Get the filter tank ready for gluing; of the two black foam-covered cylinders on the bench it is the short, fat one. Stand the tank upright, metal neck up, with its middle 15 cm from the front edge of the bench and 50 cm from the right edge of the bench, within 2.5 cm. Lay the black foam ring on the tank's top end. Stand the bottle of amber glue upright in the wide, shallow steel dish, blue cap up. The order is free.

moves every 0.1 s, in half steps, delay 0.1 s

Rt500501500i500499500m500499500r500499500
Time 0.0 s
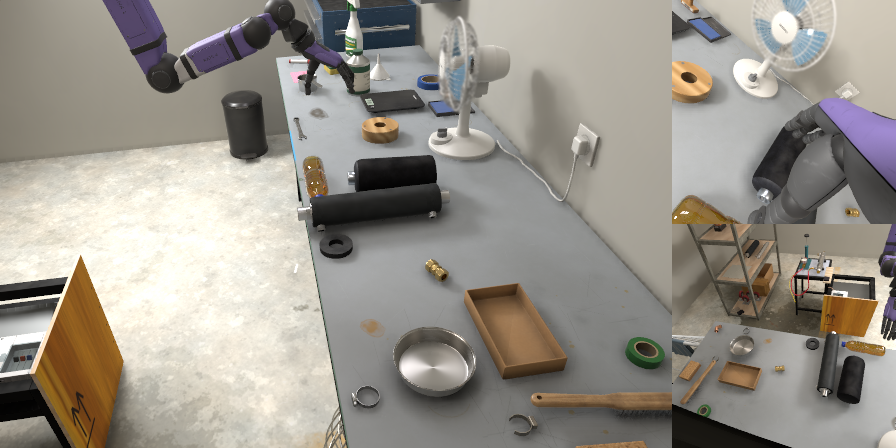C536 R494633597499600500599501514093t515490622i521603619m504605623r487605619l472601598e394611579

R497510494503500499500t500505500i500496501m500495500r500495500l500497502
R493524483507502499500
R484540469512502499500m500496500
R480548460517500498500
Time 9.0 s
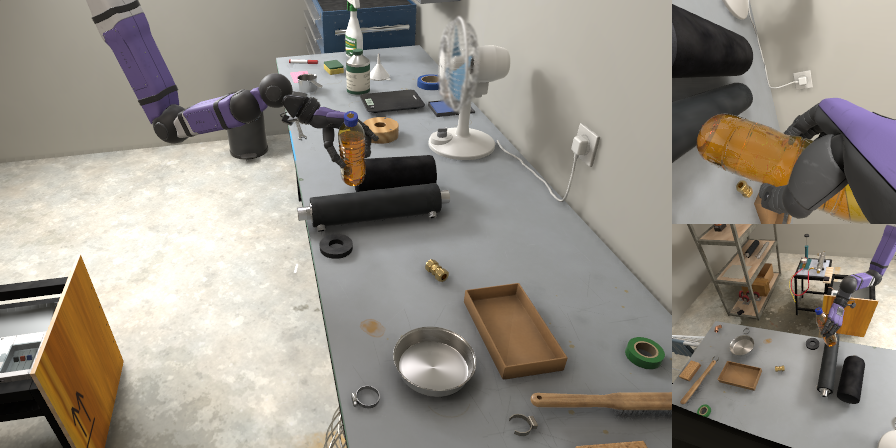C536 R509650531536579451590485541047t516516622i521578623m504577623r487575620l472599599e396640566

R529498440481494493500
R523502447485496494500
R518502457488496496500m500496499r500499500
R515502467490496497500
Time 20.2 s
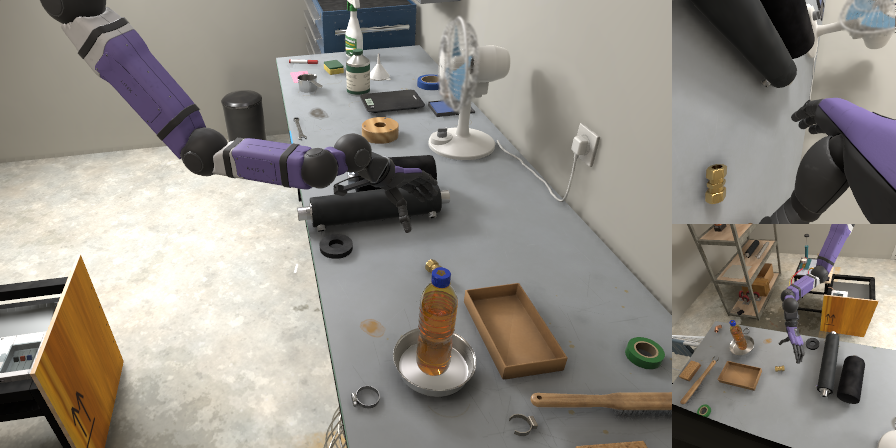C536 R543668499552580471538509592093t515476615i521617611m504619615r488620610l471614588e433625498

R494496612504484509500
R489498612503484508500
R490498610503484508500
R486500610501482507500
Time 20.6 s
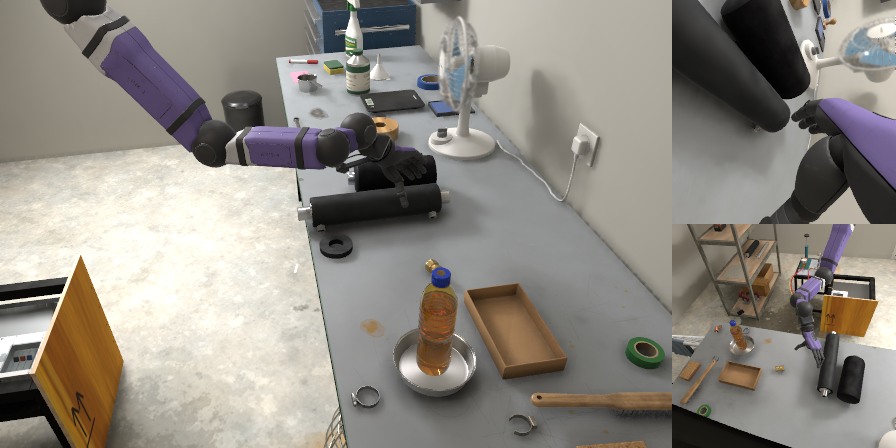C536 R541667523550584478526509596093t515476615i521617611m504619615r488620610l471614588e437624505

R484498609501482507500
R479500611500484509500
R476502607500484509500
R474504602499486506500
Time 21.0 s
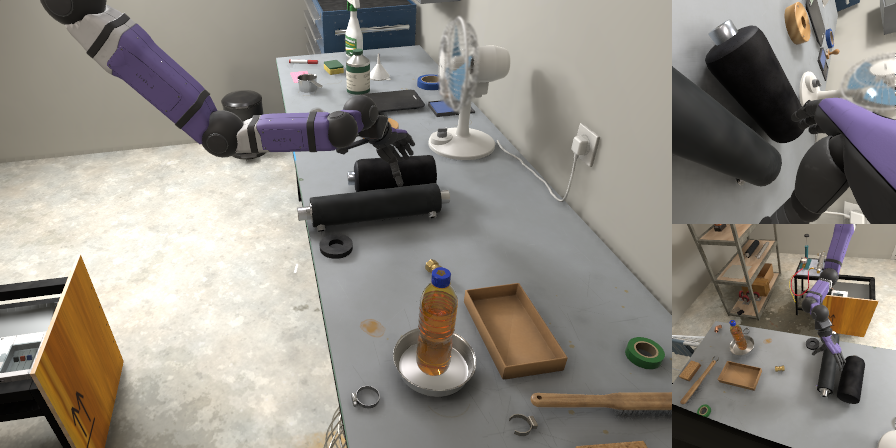C536 R538667546548587484514510599093t515476615i521617611m504619615r488620610l471614588e440622513

R474504593499486506500
R475504584499488506500
R478506572500488504500
R478510560498490504500
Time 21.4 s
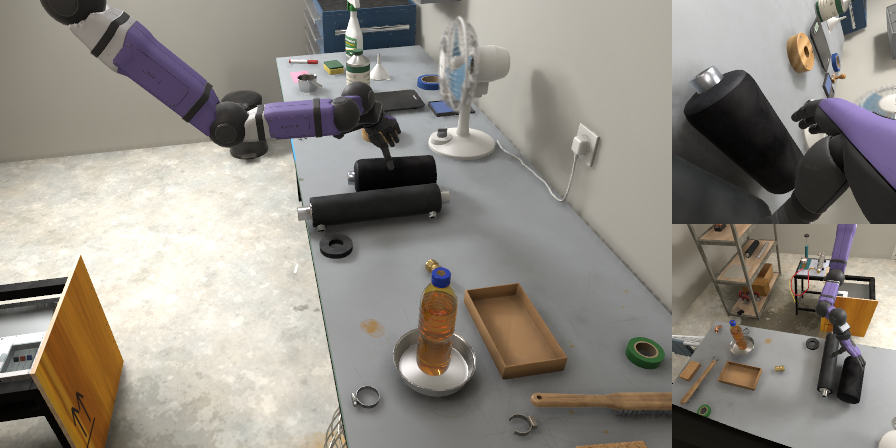C536 R533668564545589488504512599093t515476615i521617611m504619615r488620610l471614588e441621521

R482512552498492504500
R490514540498494504500
R496514525499494502500
R499510511
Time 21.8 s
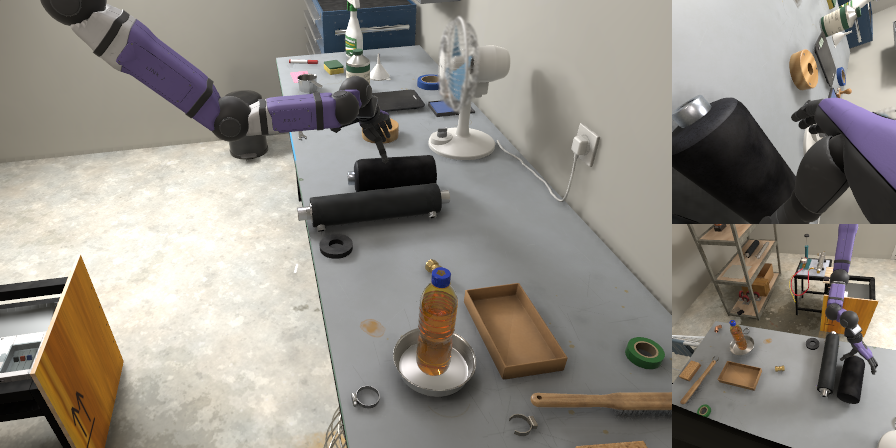C536 R529671577543590489497513599093t515476615i521617611m504619615r488620610l471614588e441620527

hold
hold
R508518497t500502501i500497502m500497502r500499501
R514538494t500503501m500498500r500495504l500496504
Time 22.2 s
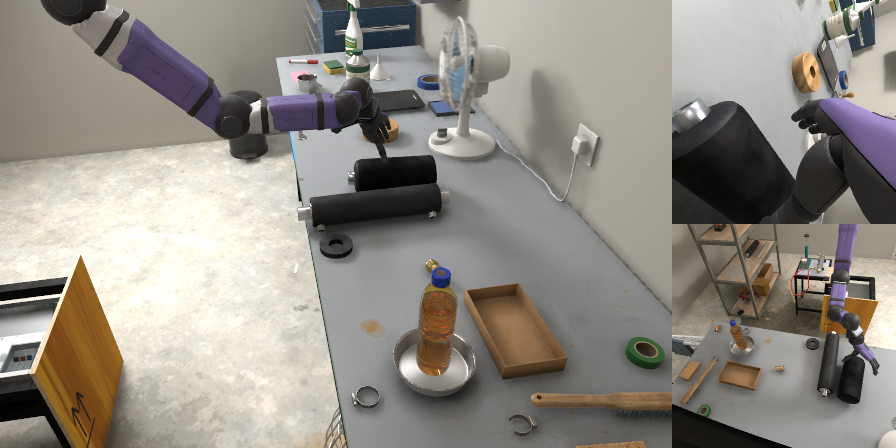C536 R529672578543590490495513599093t515476615i521617611m504619615r488620610l471614588e442620527

R522550491497502501500t500513505i500493503m500495501
R524552492t500504501i500498501m500499500r500497502
R523548494t500509504i500494503m500496502
R519542494t500496498i500501500m500500502
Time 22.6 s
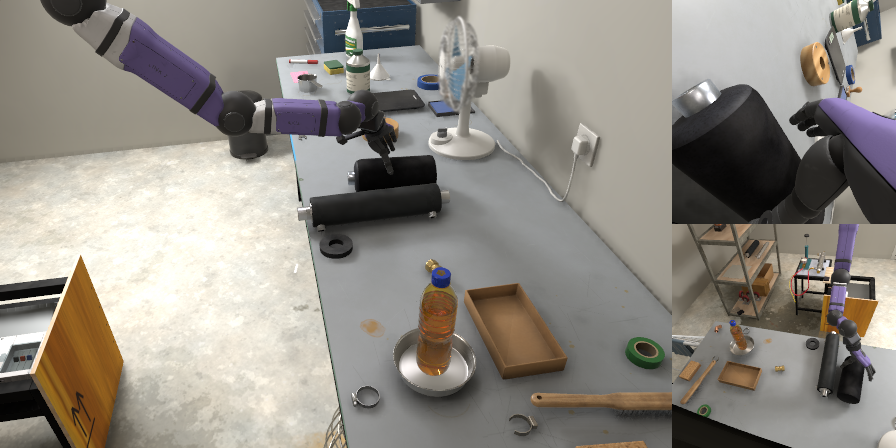C536 R533681577542590489496515599093t515484618i521612613m504615616r488615614l471611592e444617528

R517534498t500503501i500498501m500500501
R514526498t500512503i500494502m500497501
R510520498t500497498i500502499m500499500
R506514497t500493497m500501500
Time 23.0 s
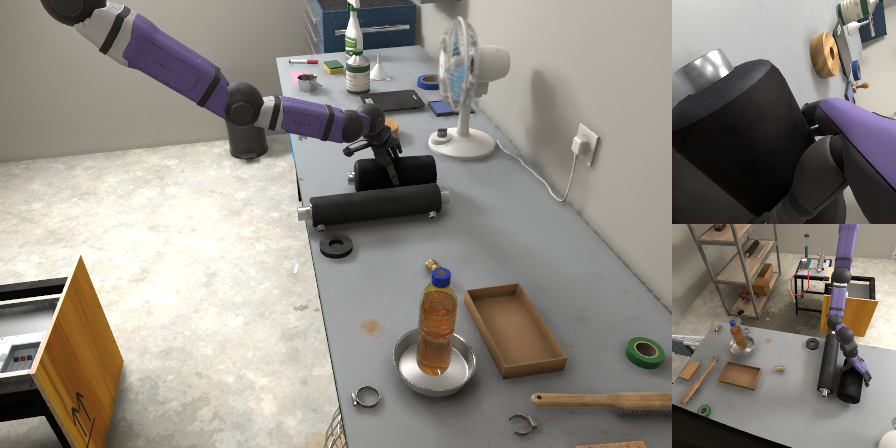C536 R536689576542590488496515599093t515487620i521609615m504614617r488615614l471610592e448613529

Rt500490496m500502500
Rt500494498
hold
Rt501499499
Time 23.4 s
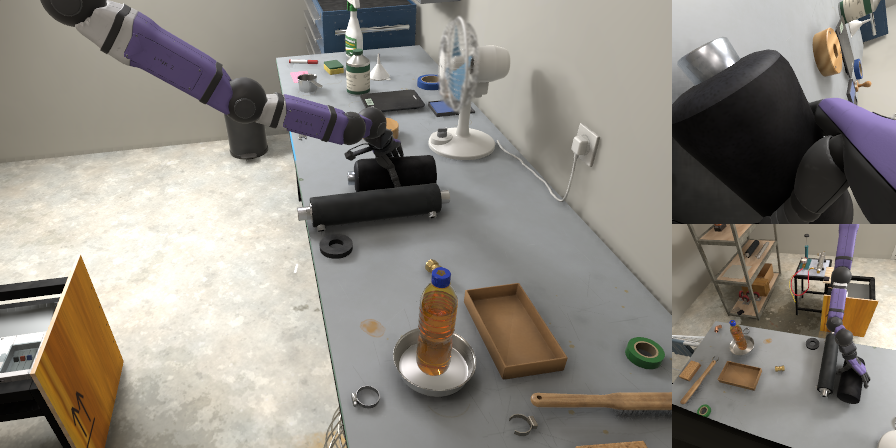C536 R537691576542590488496515599093t515479616i521613613m504615617r488615614l471610592e450611529

hold
Rt500502501
Rt501502501
R501500503
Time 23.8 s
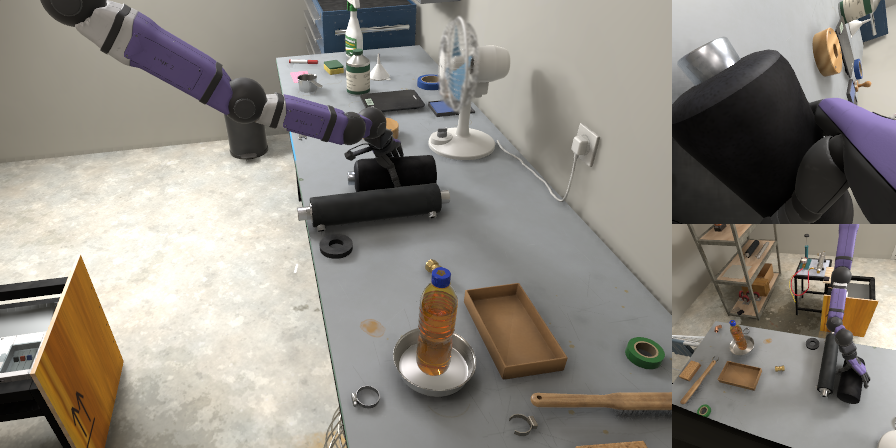C536 R537691576543590488496515599093t515479616i521613613m504615617r488615614l471610592e450611529

Rt500501500
R499500502t500501500
hold
hold
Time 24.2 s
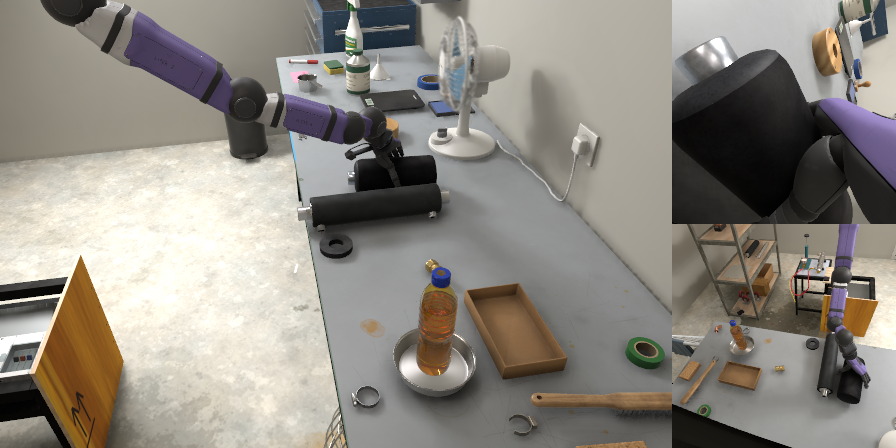C536 R537691576543590488496515599093t516480617i521613613m504615617r488615614l471610592e450611529

Ri500495503m500494503r500495503l500495503
Rt500499500
Ri500495503m500495503r500495503l500495503
Ri500501500m500496503r500496503l500496503
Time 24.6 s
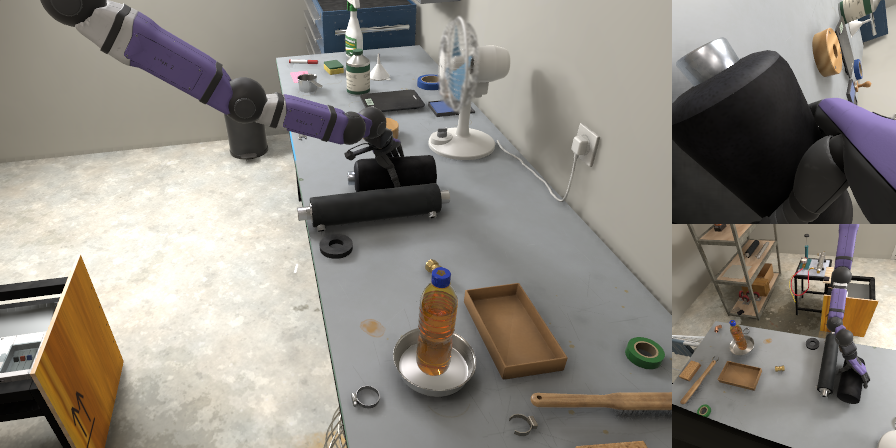C536 R537691576542590488496515599093t515481617i521610615m504610620r488611616l471606595e450611529

Rm500496502r500496503l500496503
Rm500495502r500494502l500496503
Rm500494500r500492501
hold
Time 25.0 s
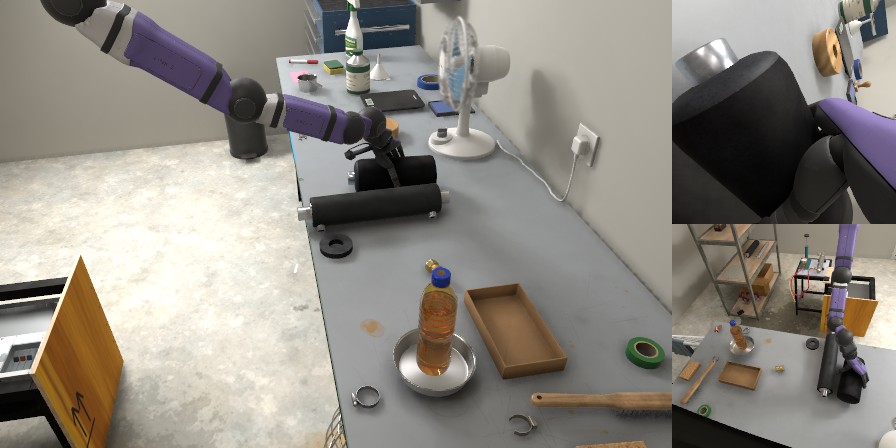C536 R537691576542590488496515599093t515480616i521611615m504605623r488606619l471602598e450611529

Rm500499500r500501500
Rt500513504i500491503m500497501r500499500l501498501
Rt501526506i500484505m500492502r500496501
Rt502535505i500480505m500487501
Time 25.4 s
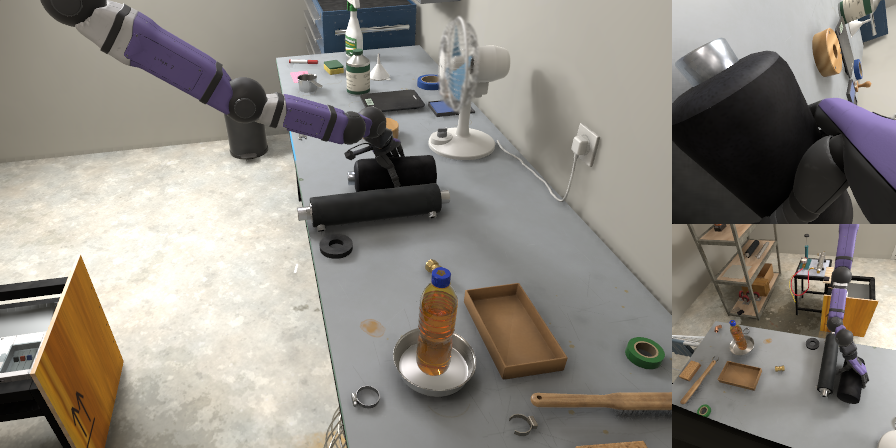C536 R537691576542590488496515599093t515482618i521610616m504603623r488604619l471600599e450611529

Ri500483504m500486501r500494501
Rt501530502i499481505m500483500r500494501l500497501
Rr500495501
Ri499485504r500496501
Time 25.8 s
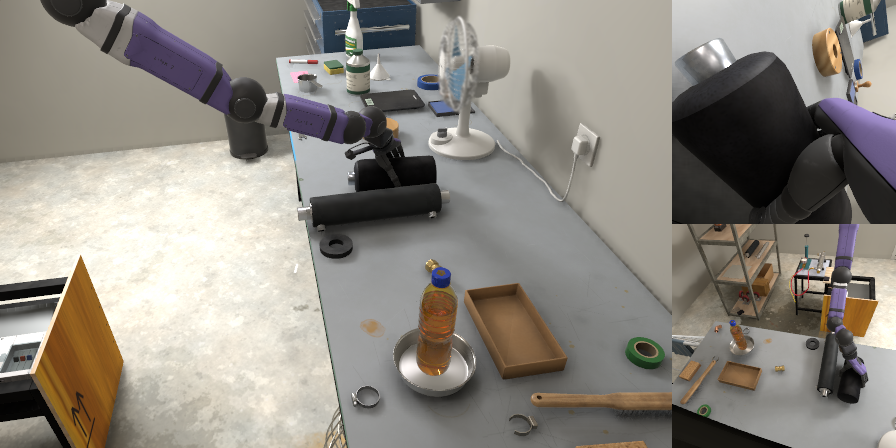C536 R537690576542590488496515599090t515493622i521600619m504598623r488598620l472598600e450611529

Rt501528501i500487503m500489500r500499500
R501494498503500499500
R501478498t502531501i500484503m500485499l500499501
R502456496504502500500t502535500i499483502r500499500l500495503
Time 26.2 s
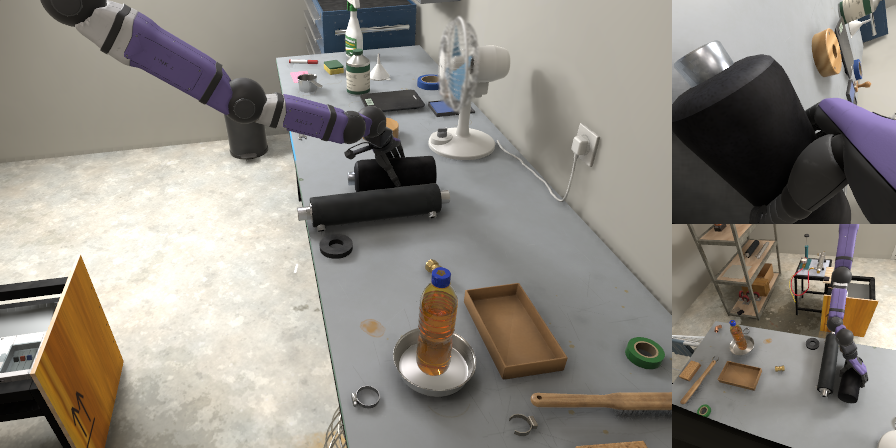C536 R537690576543590489496514599085t515495622i521597621m504594624r488595621l472596601e449611529

R506434497507506499500t500536499i499482502m500484498l500494503
R507422486513510500500
R508418475520516501500
R510424463526522502500
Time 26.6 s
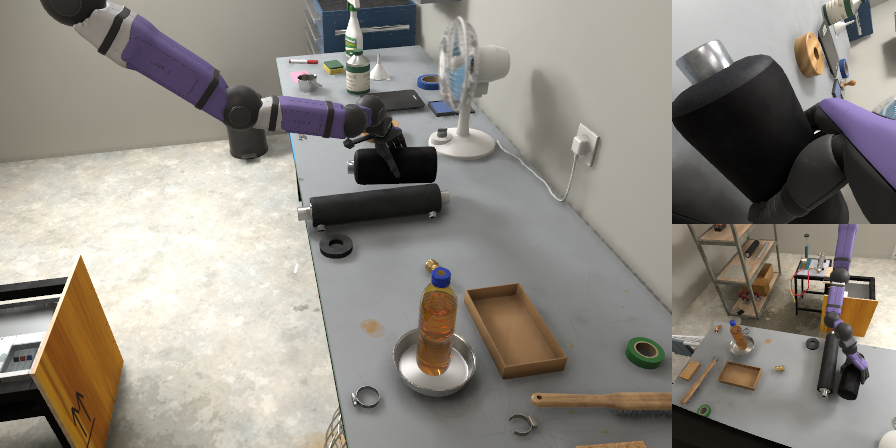C536 R537679575542590492500509600081t517496623i521593622m504591623r488594621l472590604e447614526

R510434455529524504500
R508446450530526507500
R508454446529526508500t498534499i499487502m501486499
R504462444528524510500
